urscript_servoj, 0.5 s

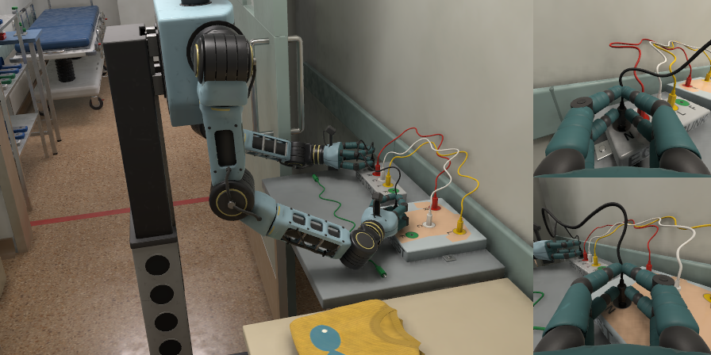R joints -6 -3 11 71 106 -60 -32, 476 -112 71, 70 71 3, 71 -70 2, 0, tips 19 -7 131, 19 7 131, -19 11 131, -19 -11 130. L joints -5 -5 16 70 115 -47 -38, 526 191 72, 91 -42 2, -42 -91 -2, 0, tips 18 4 130, 19 -6 131, -19 -11 131, -19 11 131. Torso joints 848. Base. Camera -62 -1286 750, 17 89 -42, 98 -21 -5
servoj([-0.1115, -0.0580, 0.1842, 1.2380, 1.8541, -1.0513, -0.5628]) # right
rq_move(255) # right
set_thumb([0.019, -0.007, 0.131]) # right
set_index([0.019, 0.007, 0.131]) # right
set_middle([-0.019, 0.011, 0.131]) # right
set_ring([-0.019, -0.011, 0.130]) # right
servoj([-0.0820, -0.0884, 0.2782, 1.2296, 2.0013, -0.8136, -0.6718]) # left
rq_move(255) # left
set_thumb([0.018, 0.004, 0.130]) # left
set_index([0.019, -0.006, 0.131]) # left
set_middle([-0.019, -0.011, 0.131]) # left
set_ring([-0.019, 0.011, 0.131]) # left
set_torso([0.848])
set_base([0.000, 0.000, 0.0000])

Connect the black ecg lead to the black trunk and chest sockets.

servoj([-0.0923, -0.0573, 0.1867, 1.1929, 1.8528, -1.0518, -0.5806]) # right
set_thumb([0.019, 0.022, 0.113]) # right
set_index([0.019, -0.034, 0.099]) # right
set_middle([-0.019, -0.027, 0.102]) # right
set_ring([-0.019, 0.026, 0.103]) # right
servoj([-0.0637, -0.0877, 0.2855, 1.1837, 2.0032, -0.8194, -0.6908]) # left
set_thumb([0.019, -0.022, 0.112]) # left
set_index([0.019, 0.033, 0.099]) # left
set_middle([-0.019, 0.027, 0.102]) # left
set_ring([-0.019, -0.027, 0.102]) # left
set_torso([0.846])
